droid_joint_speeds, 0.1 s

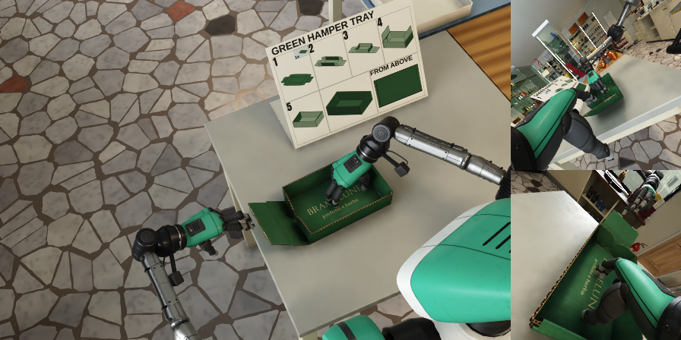R joints 69 20 -62 64 90 -72 -64, 564 -15 17, 1 1 -100, -9 100 0, 73, tips 15 3 124, 24 92 125, 6 89 125, -10 40 66, -22 39 60. L joints 46 50 -21 66 117 -92 -85, 526 315 103, 5 -46 -89, -10 88 -46, 96, tips 15 11 123, 24 -104 125, 7 -105 125, -10 -40 66, -21 -39 60. Torso joints 202. Base. Camera -138 341 1327, 55 -10 -83, -35 -93 -12

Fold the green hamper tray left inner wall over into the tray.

[0.00, -0.01, 0.00, -0.01, 0.00, 0.00, 0.00, 0.21, 0.000, 0.010, 0.009, 0.000, 0.000, 0.000, 0.000, 0.017, 0.001, 0.000, 0.000, 0.000, 0.000, 0.000, 0.000, -0.13, -0.16, -0.05, -0.07, -0.10, 0.14, -0.16, 0.08, 0.000, -0.035, 0.004, -0.001, 0.028, 0.006, 0.000, 0.014, 0.008, 0.000, 0.000, 0.000, 0.000, 0.000, 0.000, 0.000, 0.000, 0.000, 0.00]
